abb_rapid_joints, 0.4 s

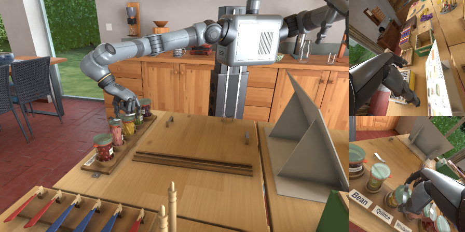R joints -12 78 19 64 113 -96 -95, 338 -657 107, 0 -1 -100, 42 91 -1, 37, tips 15 8 123, 27 79 124, 6 45 63, -14 43 56. L joints 102 41 -63 79 -108 89 -121, 586 -41 385, 0 0 -100, -100 0 0, 96, tips 17 13 122, 29 -106 123, 6 -107 125, -18 -107 121. Torso joints 661. Base. Camera 1136 -672 458, -88 22 -41, 25 97 0
T_ROB_R: MoveAbsJ [-12.0,78.1,19.5,64.2,113.0,-96.1,-95.1], vmax, fine, tool0;
T_ROB_R: g_MoveTo 37.3;
T_ROB_R: Set_thumb [15.0,8.4,123.4];
T_ROB_R: Set_index [26.5,79.3,124.0];
T_ROB_R: Set_middle [5.6,45.0,63.0];
T_ROB_R: Set_ring [-13.6,42.8,56.1];
T_ROB_L: MoveAbsJ [101.7,40.6,-63.2,79.1,-108.0,89.2,-121.1], vmax, fine, tool0;
T_ROB_L: g_MoveTo 96.0;
T_ROB_L: Set_thumb [16.8,12.6,122.0];
T_ROB_L: Set_index [29.1,-106.0,123.5];
T_ROB_L: Set_middle [5.6,-106.9,124.6];
T_ROB_L: Set_ring [-18.0,-107.0,121.0];
Set_torso [660.7];
Set_base [0.0,0.0,0.0];

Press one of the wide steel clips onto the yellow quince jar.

T_ROB_R: MoveAbsJ [-14.0,78.6,21.6,65.8,113.9,-96.5,-94.2], vmax, fine, tool0;
T_ROB_R: g_MoveTo 21.7;
T_ROB_R: Set_thumb [21.3,56.8,110.5];
T_ROB_R: Set_index [22.5,33.5,106.1];
T_ROB_R: Set_middle [5.6,45.0,62.9];
T_ROB_R: Set_ring [-13.4,42.4,56.4];
T_ROB_L: MoveAbsJ [101.7,40.8,-63.1,79.3,-107.9,89.2,-121.1], vmax, fine, tool0;
Set_base [0.1,0.0,0.1];
